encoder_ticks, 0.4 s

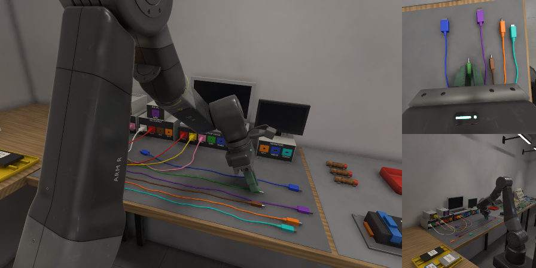R joints -5 29 95 -31 55 97, 545 -108 23, 12 -42 -90, -96 -27 0, 17. Torso joints 312. Base. Camera 27 -227 392, 79 46 -40, 53 -85 6
1991,2380,3132,1691,2670,3156,17,312,0,0,2048

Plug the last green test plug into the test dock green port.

1991,2387,3139,1685,2659,3167,17,312,0,0,2048
